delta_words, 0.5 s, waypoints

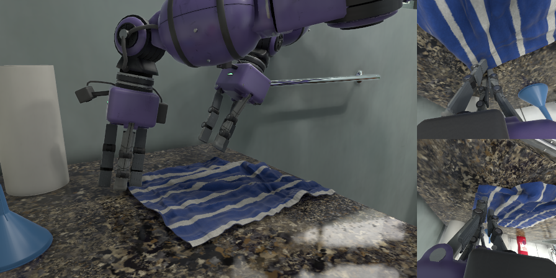R 15 153 644, -44 85 -30, 55 -1 -83, 7. L -165 195 528, -21 97 -7, 31 0 -95, 5. Camera 1129, -1 23 97, 100 3 0

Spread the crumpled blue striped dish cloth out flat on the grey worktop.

R left 9 down 6 near 1 tipaway 0 open 1 L down 4 near 2 tipaway 0 open 1
